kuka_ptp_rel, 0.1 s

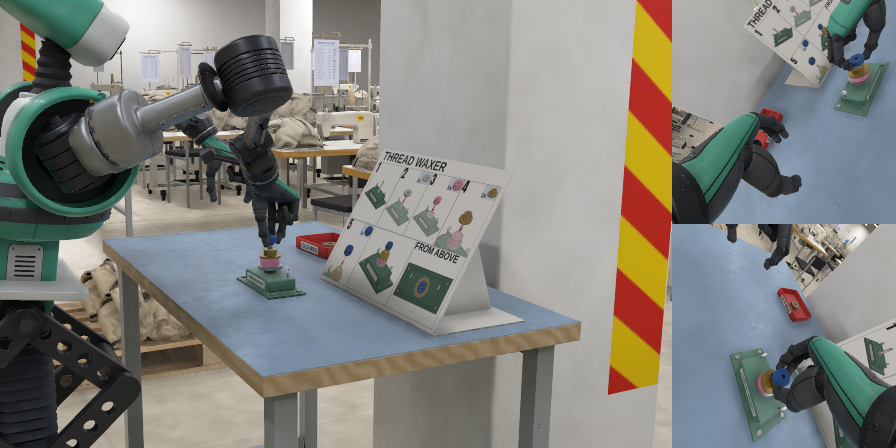R joints 129 37 -123 122 -106 39 -127, 444 -11 100, 0 -1 -100, 75 67 -1, 18, tips 15 31 123, 24 65 125, 6 64 124, -10 40 62, -21 39 56. L joints 54 79 -37 126 82 -66 12, 454 238 147, 0 0 -100, -85 52 0, 60, tips 15 -9 124, 24 -84 125, 6 -84 125, -10 -40 66, -22 -39 60. Torso joints 237. Base. Camera -176 -1518 438, 44 88 -19, 89 -45 1

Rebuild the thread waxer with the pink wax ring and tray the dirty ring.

R: PTP_REL {A1 -0.98, A2 -2.72, A3 1.99, A4 0.33, A5 -2.29, A6 8.40, A7 12.63}
R: GRIP(3.4)
R: SET_index({index_x -0.3, index_y -1.1, index_z 0.8})
R: SET_middle({middle_x 0.0, middle_y -1.1, middle_z 0.3})
R: SET_ring({ring_x 0.1, ring_y -0.2, ring_z -1.7})
R: SET_little({little_x -0.3, little_y 0.1, little_z -1.1})
L: PTP_REL {A1 0.03, A2 0.02, A3 0.03, A4 0.00, A5 0.06, A6 -0.02, A7 -0.02}
